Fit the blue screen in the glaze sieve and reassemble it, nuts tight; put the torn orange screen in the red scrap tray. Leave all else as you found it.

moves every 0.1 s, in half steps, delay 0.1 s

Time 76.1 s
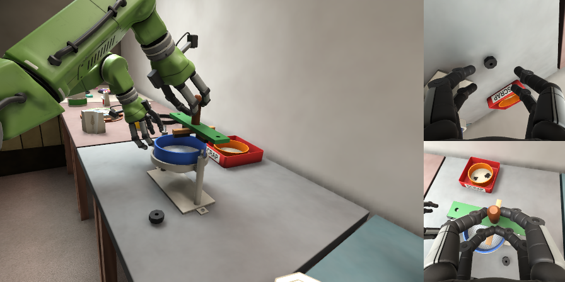C520 R486531383542576550577500436014t518484645i518515645m482505643r482496643e435522290 L456570429541587527507467594065t518541647i518460647m482460647r482540647e367532370

R476508502
R490502500
hold
hold
R499502498
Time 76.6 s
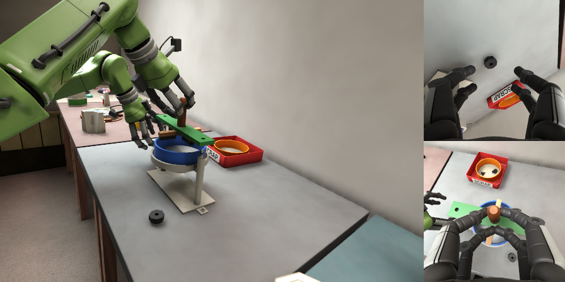C520 R481532384540576550578500438014t518484645i518515645m482505643r482496643e435523289 L456570429541587527507467594065t518541647i518460647m482460647r482540647e367531370

R500506500
R500512500501498502500
R498518501
R500524500
R500528500
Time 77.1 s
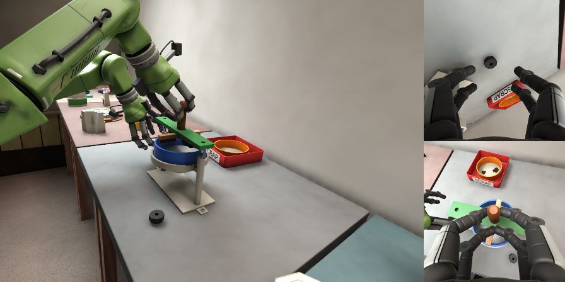C520 R481535384539577551579501439014t518484645i518515645m482505643r482496643e435523288 L456570429541587527507467594065t518541647i518460647m482460647r482540647e367531370

R500530500
R499530498
R499526498
R499520498
R499514498
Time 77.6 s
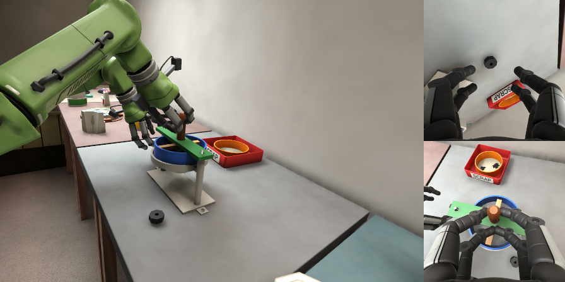C520 R482543384539576551579501439014t518484645i518515645m482505643r482496643e434525285 L456570429541587527507467594065t518541647i518460647m482460647r482540647e367531370

R499510498t500519492i500472487m500477487r500523487
R499506498499498498500t500507497i500490496m500492496r500508496
Rt500499500i500501500m500501500r500499500
Rt500499500
Rt500499500i500501500m500501500r500499500
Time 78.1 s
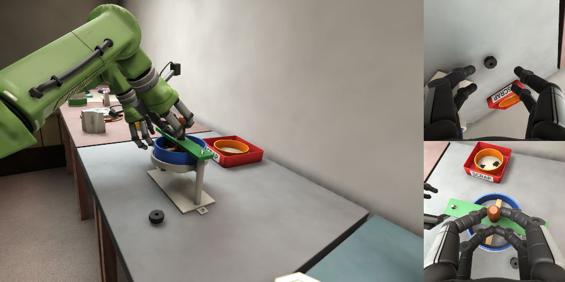C520 R482545384539576551580500439018t518483645i518516645m482507644r482494644e434525284 L456570429541587527507467594065t518541647i518460647m482460647r482540647e367531370

Rt500498500i500501500m500501500r500499500
Rt500494500i500505500m500507500r500493500
Rt500489501i500511501m500516502r500484502
Rt500492501i500509501m500516502r500483502
Rt500497501i500505501m500512502r500487502
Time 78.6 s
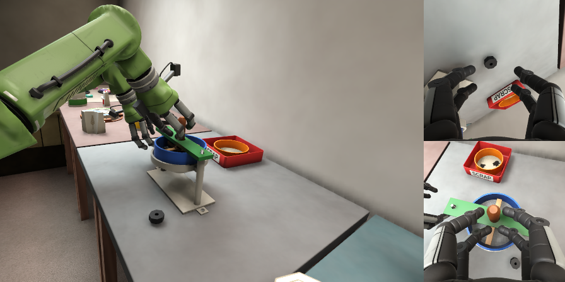C520 R482545384539577551580500439033t518474646i518524646m482517645r482484645e434525284 L456570429541587527507467594065t518541647i518460647m482460647r482540647e367532370

R499498498m500506501r500492501
R496494495m500503501r500496501
R492488491501502502500
R485480479m500501500
R479476465504506505500t500497500i500503500m500504500r500497500
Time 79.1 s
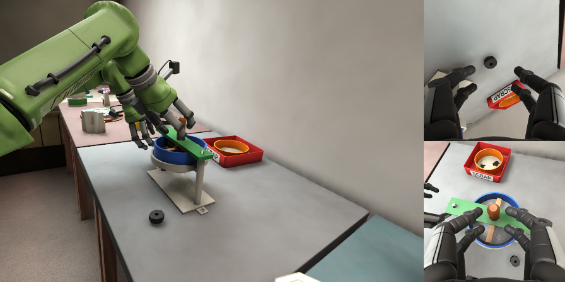C520 R481544383539576551579500439037t518473647i518526647m482526647r482474646e434525284 L456570429541587527507467594065t518541647i518460647m482460647r482540647e367531370

R478480445507520515500t500492500i500509500m500509500r500491500
R482492427512536527500t500487500i500514500m500514500r500486500e480494447 Le500498500
R487522418517554540500r500489500e468500436 Le500496500
R490552415522570549500i500507500
R494580417524580555500
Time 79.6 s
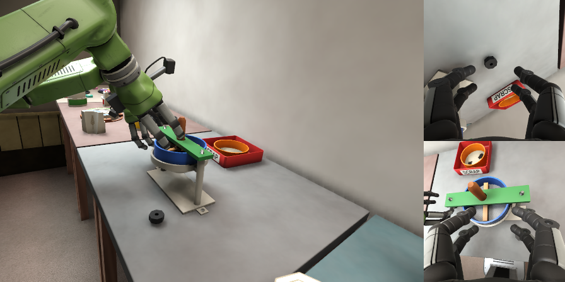C520 R476545364536580548547528416063t518460647i518540647m482540647r482461646e426523267 L456570429542587527507467594065t518541647i518460647m482460647r482540647e367531370

R495598424523582556500
R496598436519576549500
R497586446516568541500
R497560461511550530500
R498538476507532518500
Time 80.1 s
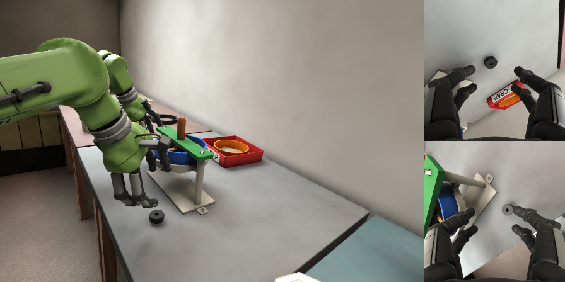C520 R474567349531586541479548415064t518460647i518540647m482540647r482460646e413520260 L456570429542587528507467594065t518541647i518460647m482460647r482540647e367531370

R498518488502516509500
hold
R500500500500500500500
hold
hold
hold
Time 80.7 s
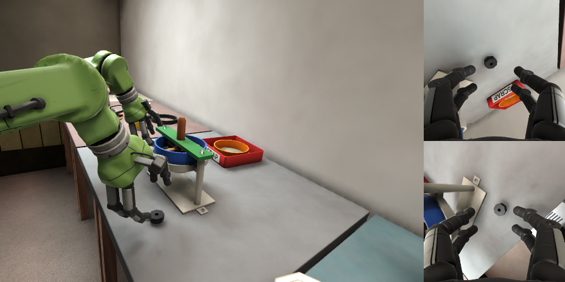C520 R474570346530587540468549419064t518460647i518540647m482540647r482460646e410519259 L456570429542587528507467594065t518541647i518460647m482460647r482540647e367531370

hold
hold
R501500502
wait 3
R501504502494498502500t500506500i500494500m500494500r500506500 L501504502497500505500t500494500i500506500m500506500r500494500
R504508505487494506500t500511500i500489500m500489500r500511500 L505508503495502512500t500489500i500511500m500511500r500489500
